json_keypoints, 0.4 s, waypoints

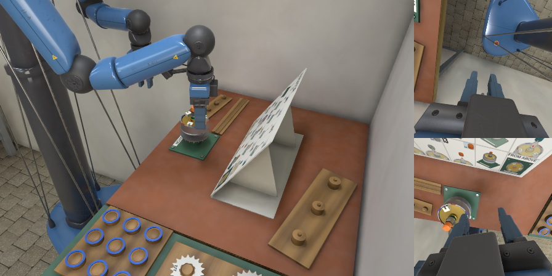R 505 -80 175, 1 2 -100, 27 -96 -1, 60. L 216 144 115, 0 0 -100, -100 -4 0, 24. Base. Camera 752 -804 704, -24 75 -62, 95 31 1
{"right": {"points": [503.8, -82.2, 294.8, 494.5, -41.6, 175.4, 515.7, -118.3, 174.2]}, "left": {"points": [215.8, 143.8, 235.4, 194.0, 142.8, 115.4, 237.8, 144.6, 115.5]}, "base": [0.0, 0.0, 0.000]}

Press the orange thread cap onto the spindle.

{"right": {"points": [509.9, -88.6, 294.8, 499.5, -50.5, 174.7, 520.8, -127.2, 174.9]}, "left": {"points": [216.7, 144.1, 234.9, 194.4, 143.0, 115.0, 238.2, 144.5, 114.8]}, "base": [0.2, 0.0, 0.000]}
